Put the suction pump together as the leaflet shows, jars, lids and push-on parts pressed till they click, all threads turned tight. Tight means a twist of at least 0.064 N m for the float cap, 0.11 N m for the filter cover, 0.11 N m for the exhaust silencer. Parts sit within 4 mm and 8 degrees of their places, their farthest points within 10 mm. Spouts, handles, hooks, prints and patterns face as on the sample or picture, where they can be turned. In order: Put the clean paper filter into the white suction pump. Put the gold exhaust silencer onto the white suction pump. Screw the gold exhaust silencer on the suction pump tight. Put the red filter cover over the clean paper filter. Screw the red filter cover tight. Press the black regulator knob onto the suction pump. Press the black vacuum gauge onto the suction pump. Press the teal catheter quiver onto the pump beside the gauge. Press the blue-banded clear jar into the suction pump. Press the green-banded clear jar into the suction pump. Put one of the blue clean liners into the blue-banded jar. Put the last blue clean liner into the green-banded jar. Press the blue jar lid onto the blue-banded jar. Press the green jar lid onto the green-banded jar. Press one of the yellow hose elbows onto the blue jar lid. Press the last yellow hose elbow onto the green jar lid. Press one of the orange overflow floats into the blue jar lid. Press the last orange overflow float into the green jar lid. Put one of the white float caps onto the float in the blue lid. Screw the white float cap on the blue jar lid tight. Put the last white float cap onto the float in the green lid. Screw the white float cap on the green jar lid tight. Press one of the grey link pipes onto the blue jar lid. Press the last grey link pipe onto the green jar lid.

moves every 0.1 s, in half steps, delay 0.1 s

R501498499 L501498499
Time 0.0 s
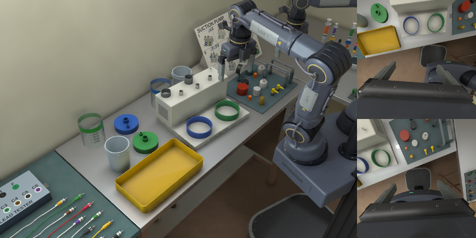C541 R618700580500600500587500549110e695635571 L554683518500600500587500549110e604632458

R501494499 L501494499
R501480499e500482500 L503480497e500482500
R504462499e501464499 L504462499e501464499
R504450499e501454499 L503450500e500456500
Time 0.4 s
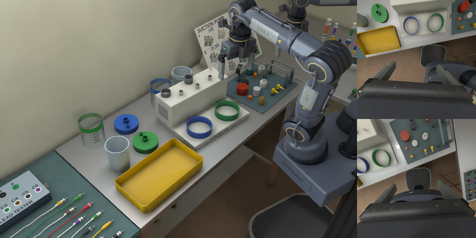C541 R618695580500600500587500549110e695631571 L554679518500600500587500549110e604628458

R503452497e500458500 L501452499e500458500
R501452499e500458500 L501452499e500458500
R501460499e500460500 L503460497e500460500
R501472499e499460501 L503472497e501460499
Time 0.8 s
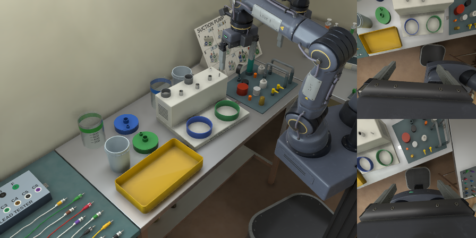C541 R618685580500600500587500549110e695622571 L554669518500600500587500549110e603619458

hold
hold
hold
hold
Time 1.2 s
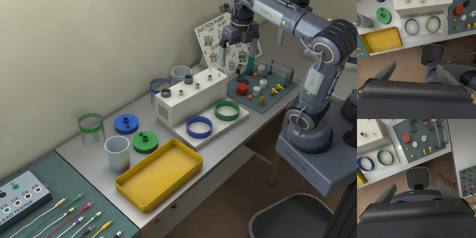C541 R618684580500600500587500549110e695619571 L554668518500600500587500549110e604616458

hold
B501501501
B505508507
B513518517
B521529527
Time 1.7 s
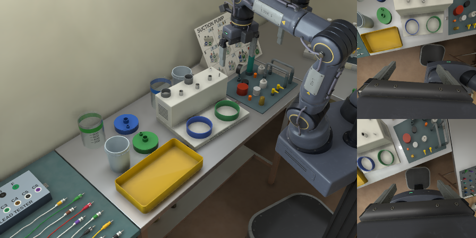C541 R615684580500600500587500550110e689619572 L552667517500600500587500550110e600616457

B527539535
B531546541
B533550545
B534551546
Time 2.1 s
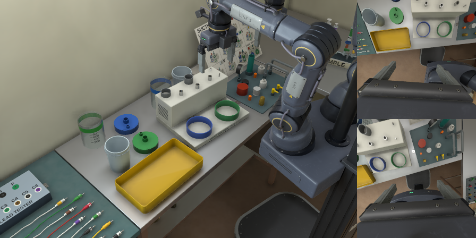C541 R584684576500600500581500559110e657619576 L529668506500600500581500559110e583616451

L502498499 B533549544
B529543539
B524535533
B517525523
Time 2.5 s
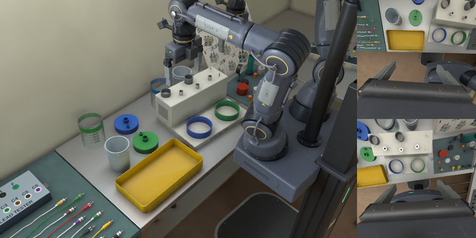C541 R550684566501600500572500569110e625619576 L503668490500600500572500569110e566616443

B511515514
hold
hold
hold
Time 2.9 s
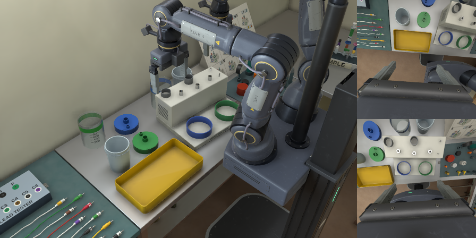C541 R541684563500600500570500572110e619619576 L498668485500600500570500571110e563616441

hold
hold
L502498499 E493501
R504498500 E471505
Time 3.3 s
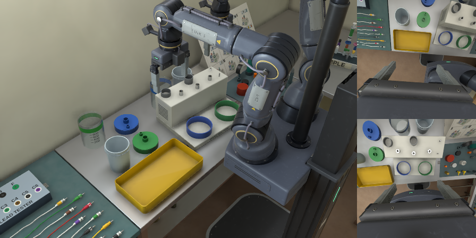C541 R542684563500600500570500571110e619619576 L498668485500600500570500571110e563616442

L504498500 E442510
E420514
E418514
E439510
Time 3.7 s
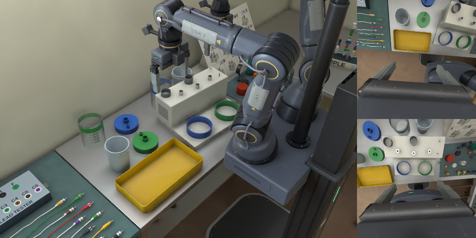C541 R542684563500600500570500571110e619619576 L498667485500600500570500571110e563616442

hold
hold
hold
hold
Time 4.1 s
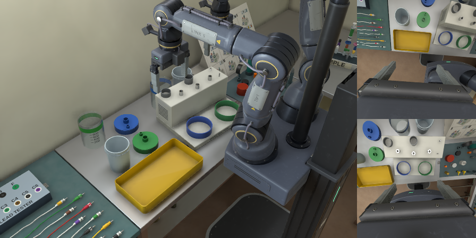C541 R542684563500600500570500571110e619619576 L498667485500600500570500571110e563616442

hold
hold
R516502512 L494514500500498500500
R533506526500502500500 L483534504500494500500
R554510545500504500500 L471556509500490500500
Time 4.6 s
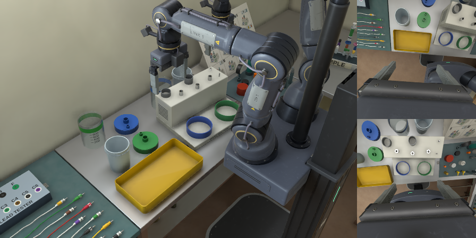C541 R545685566500600500570500571110e622618576 L496671486500600500569500573110e561616442

R570514560500506500500 L461574514500488500500
R578516566500506500500 L455584514500488500500
R579516568500506500500 L454586513501488501500
R582516567500506500500 L458578511500488503500
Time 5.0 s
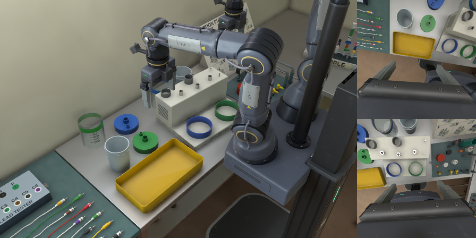C541 R561688580500600500573500568110e638617574 L486689489501600500562499579110e551615447

R580516566500504500500 L467562510500490503500
R579516568500504500500 L478544507500492500500
R581518569501506499500 L486530504
R581518569501506499500 L493512502501498501500
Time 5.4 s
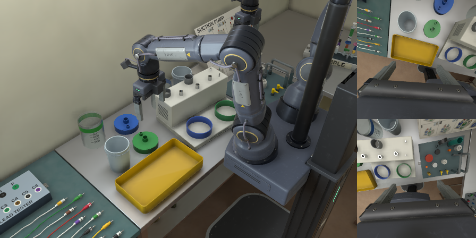C541 R578692595500600500576500565110e649616568 L480700491501600500557500582110e542616451

R580516566501506499500 L499502499
R582516567500506500500
R579516568500506500500
R579516570501506499500
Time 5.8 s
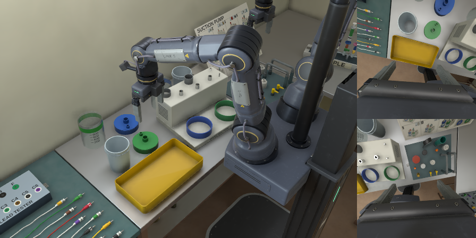C541 R595696610500600499579501562110e654616564 L480700491500600500557499582110e542616451

R576516568503506500500
R570514560
R559512547501504499500
R543508536
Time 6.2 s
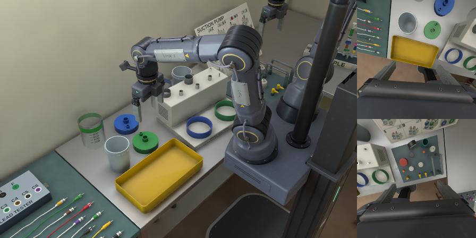C541 R610699623500600500581500559110e654616563 L480700491500600500557499582110e542616451

R530506524500502500500
R515502510
hold
R501498499
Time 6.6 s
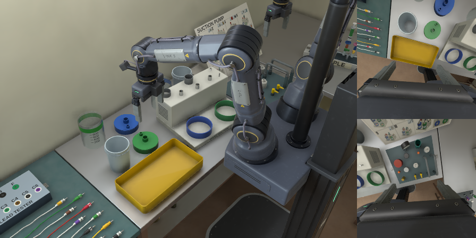C541 R613700626500600500581500558110e654616564 L480700491500600500557500582110e542616451

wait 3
L504498498
R503498497
L503498497
hold
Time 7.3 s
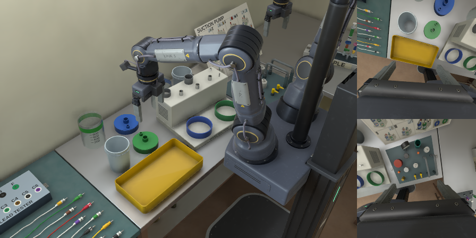C541 R614700626500600500581500558110e654616564 L480700491500600500557500582110e543616451

hold
hold
R495508493500498500460
R489524485500496500460
R480546477500494500460
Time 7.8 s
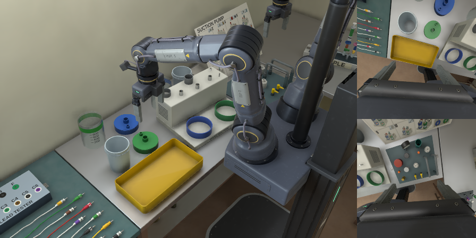C541 R612703625500600500581500559110e653616565 L480700491500600500557500582110e543616451

R474566469500494500500
R471582463500494500460
R470586465501496501463
R471590466501496501500
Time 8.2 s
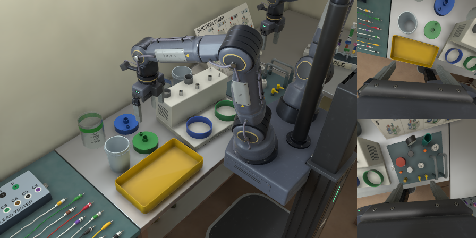C541 R606720618500600500578500562070e650617570 L480700491500600500557500582110e543616451

R474592469500496500500
R479598473500496500500
R485598481501496501500
R494598489
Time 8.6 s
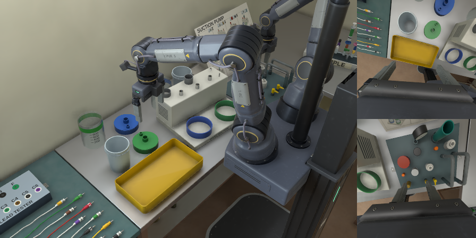C541 R601741613500600500576500565050e640621583 L480700491500600500557500582110e543616451

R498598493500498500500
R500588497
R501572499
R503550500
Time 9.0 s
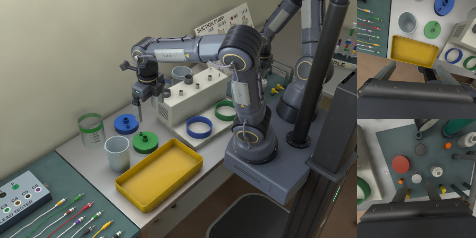C541 R600761612500600500576500565050e628630597 L480700491500600500557500582110e543616451

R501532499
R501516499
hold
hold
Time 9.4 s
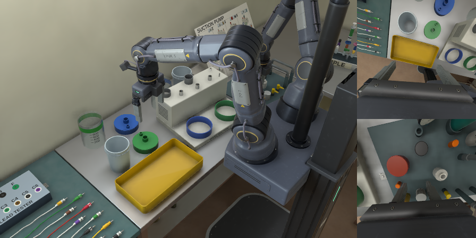C541 R600765612500600500576500565050e624633599 L480700491500600500557500582110e543616451

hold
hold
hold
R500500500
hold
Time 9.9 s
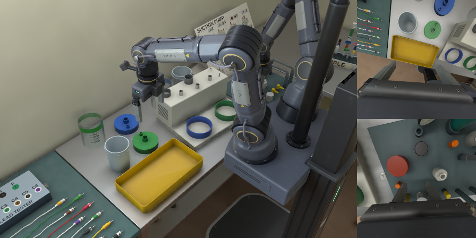C541 R600765612500600500576500566050e624633599 L480700491500600500557500582110e543616451

hold
hold
R501494499500502500500
R503490497500506500500
R504488498500516500500
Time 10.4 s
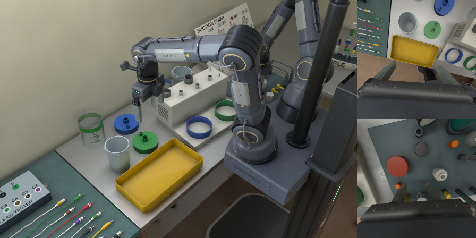C541 R600764612500600500576500565050e625632599 L480700491500600500557500582110e543616451

R505488497500526500500
R509486492500532500500
R515486486500536500500
R522486482500538500500
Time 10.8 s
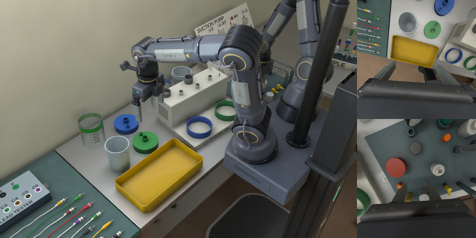C541 R602762611500600500588500548050e625630596 L480700491500600500557500582110e543616451

R526488480500538500500
R528490477500538500500
R531492477500538500500e516488485
R531494477501536501500e513490488
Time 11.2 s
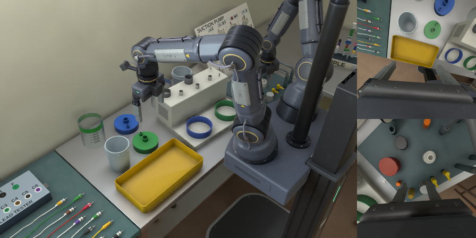C541 R607760607500600500598500521050e628626592 L480700491500600500557500582110e543616451

R530498476500536500500e505492488
R524502479500536500500e494496492
R520506483500536500500
R515506489500532500500
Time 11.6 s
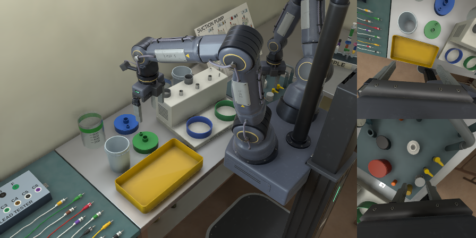C541 R613760602500600500600500493050e627625590 L480700491500600500557500582110e543616451

R509506492500524500500
R507506495500516500500
R503510497500510500500
R501518499
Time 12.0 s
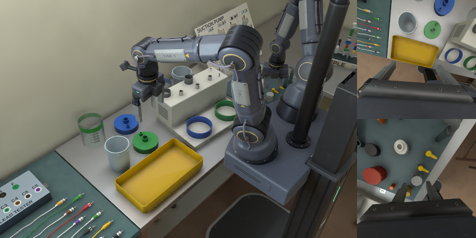C541 R614761601500600500597500477050e625626591 L480700491500600500557500582110e543616451

R501522499
R503516500
hold
hold
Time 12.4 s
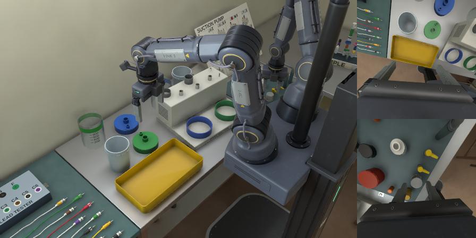C541 R614765601500600500597500476050e622629594 L480700491500600500557500582110e543616451

hold
hold
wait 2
R500512497
R500526497
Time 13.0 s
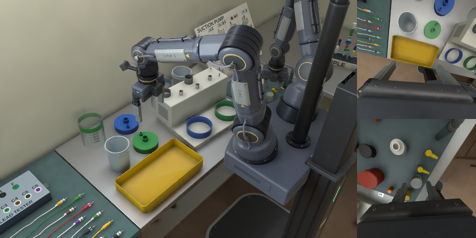C541 R614765601500600500597500476050e620630595 L480700491500600500557499582110e543616451

R500528497
R503524497
R503514497
hold
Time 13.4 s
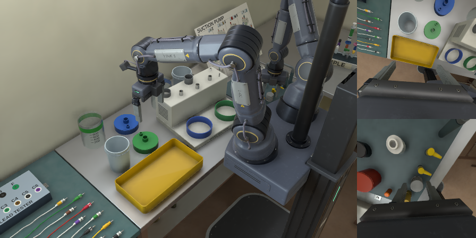C541 R614771600500600500597500476050e616635599 L480700491500600500557500582110e543616451

hold
R501498499500500500497
hold
hold
hold
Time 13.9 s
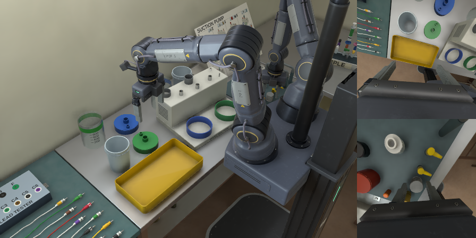C541 R614771600500600500597500476047e615634599 L480700491500600500557500582110e543616451

R503500500500500500497
hold
R500500500500500500497
hold
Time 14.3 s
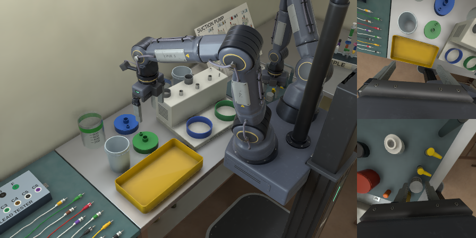C541 R615771601501600500597499476041e615635599 L480700491500600500557500582110e543616451

R501498499500500500497
hold
R501498499501500501497
hold
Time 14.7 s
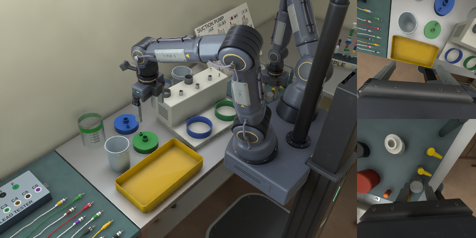C541 R614771601500600500597500476035e615634599 L480700491500600500557500582110e543616451

R501500499500500500497
hold
hold
R501500499500500500497
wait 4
R501500501
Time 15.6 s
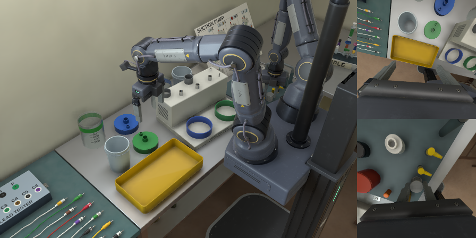C541 R614771600500600500597500476034e615634599 L480700491500600500557500582110e543616451

hold
hold
hold
R501484499
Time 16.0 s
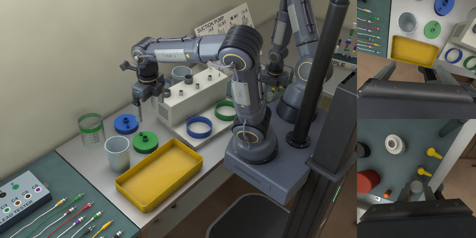C541 R614771601500600500597500476034e616634599 L480700491500600500557499582110e543616451

R501462499
R496436496500492500500
R484416494500482500500
R464410489500474500500
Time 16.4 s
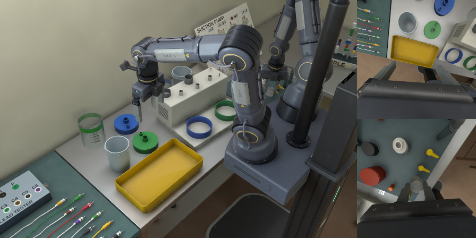C541 R613759600500600500598500482034e626624588 L480700491500600500557500582110e543616451

R445412483500472500500
R426422477500476500500
R413434474500478500500
R405444472499480501500
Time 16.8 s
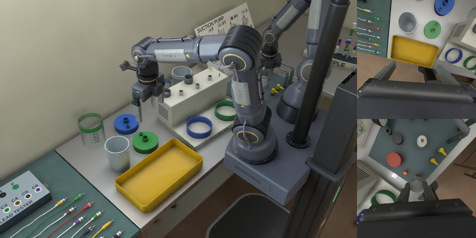C541 R598742596500600501600500501034e634617575 L480700491500600500557500582110e543616451

R403454470499482501500
R402462469500482500500
R398466468500484500500
R398470468499484501500
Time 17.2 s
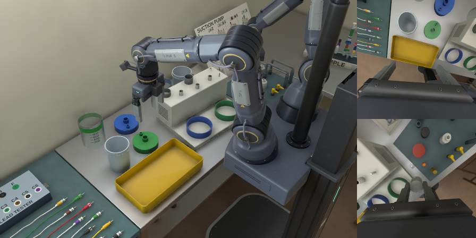C541 R576733590500600501599500514034e627617573 L480700491500600500557500582110e543616451

R398474468499484501500e442510508
R396476469500486500500
R399478469500486500500
R398480468499486501500
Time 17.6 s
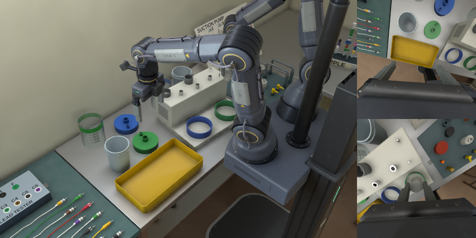C541 R553727583501600500597499525034e613619574 L480700491500600500557500582110e543616451

R398482468499486501500
R396484469500486503500
R396484469501484501500
R395486468500484500500
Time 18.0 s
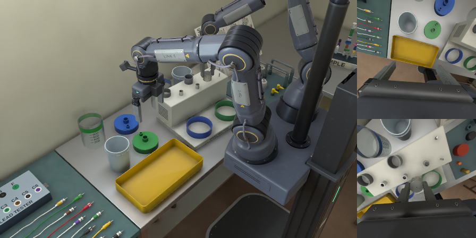C541 R529724576500600500593500536034e596625572 L480700491500600500557500582110e543616451

R398490471500484500500
R395492468500480503500
R399492469500480503500
R405494472500476503500
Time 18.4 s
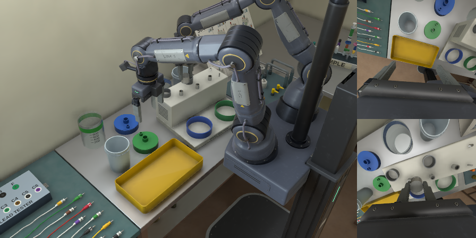C541 R506722569501600500587499549034e579635568 L480700490500600500557500582110e543616451

R416500477499474501500
R442502484500478500500
R468504491501482501500
R483506495500488503500
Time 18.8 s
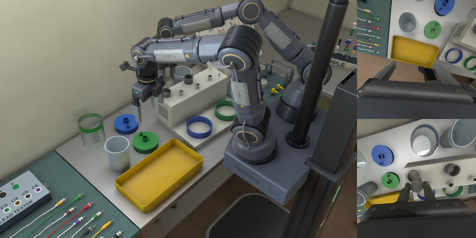C541 R492723565501600500578499563034e569646565 L480700490500600500557499582110e543616451

R491514498
R497522500
R501526501
R503516500
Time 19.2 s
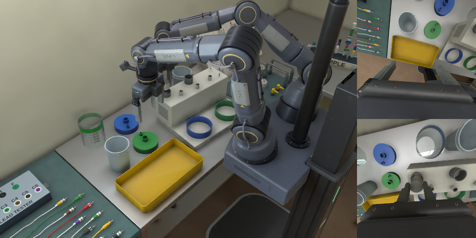C541 R491728565500600500577500564034e567648565 L480700490500600500557499582110e543616451

R503504500
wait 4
R504496501
hold
hold
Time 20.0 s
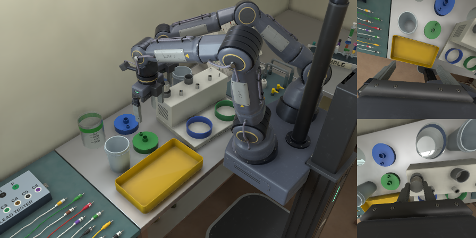C541 R491728565500600500577500564034e567648565 L480700490500600500557499582110e543616451

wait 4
R504502498
R504508498
R504514498
R504516501
